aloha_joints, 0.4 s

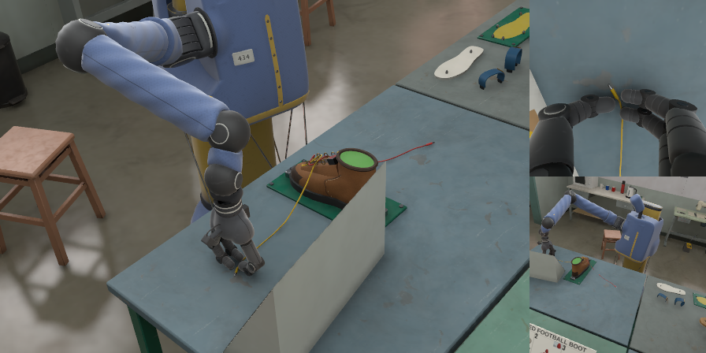R joints 127 40 -137 84 -72 31 -70, 846 -446 803, -3 3 -100, -96 -29 2, 7, tips 0 -15 159, 15 14 160, -15 14 160. Torso joints 407. Base. Camera 1942 -880 1911, -73 35 -59, 49 87 -9
[2.208, 0.706, -2.391, 1.469, -1.257, 0.547, -1.216, 0.04, 0.000, -0.015, 0.159, 0.015, 0.014, 0.160, -0.015, 0.014, 0.160, 0.407, 0.000, 0.000, 0.000]

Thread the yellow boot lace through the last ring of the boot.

[2.207, 0.706, -2.391, 1.468, -1.257, 0.546, -1.216, 0.00, 0.000, -0.008, 0.159, 0.015, 0.006, 0.160, -0.015, 0.014, 0.160, 0.407, 0.000, 0.000, 0.000]
